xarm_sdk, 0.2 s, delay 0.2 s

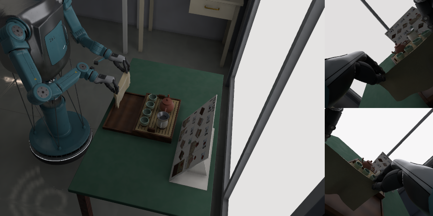R 508 -109 152, 50 0 -87, 87 -1 50, 0, tips 15 36 126, 22 49 125, 4 50 127. L 509 86 151, 50 -1 -87, -87 1 -50, 0, tips 15 -37 125, 23 -50 125, 4 -50 126. Base. Camera 936 -1286 1280, -9 70 -71, 98 20 8
right.set_servo_cartesian([508.2, -109.0, 152.2, 149.9, -0.2, 89.5])
right.set_gripper_position(0)
right.move_thumb(15.2, 36.1, 125.9)
right.move_index(21.8, 49.1, 125.2)
right.move_middle(4.4, 50.1, 126.9)
left.set_servo_cartesian([509.1, 86.5, 150.8, -150.1, -0.2, -90.5])
left.set_gripper_position(0)
left.move_thumb(14.9, -36.9, 125.3)
left.move_index(22.6, -49.5, 125.4)
left.move_middle(4.0, -49.9, 126.1)
base.move(0.0, 0.0, 0.0)

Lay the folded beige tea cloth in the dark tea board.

right.set_servo_cartesian([559.4, -158.5, 151.9, 152.5, 0.0, 89.9])
right.move_thumb(16.2, 56.4, 119.1)
right.move_index(20.5, 41.6, 121.7)
right.move_middle(4.8, 42.1, 122.7)
left.set_servo_cartesian([559.8, 37.6, 150.6, -152.5, -0.2, -90.4])
left.set_gripper_position(3)
left.move_thumb(16.5, -54.4, 119.5)
left.move_index(19.5, -38.4, 120.9)
left.move_middle(4.5, -45.5, 123.8)
base.move(0.0, -0.1, 0.0)
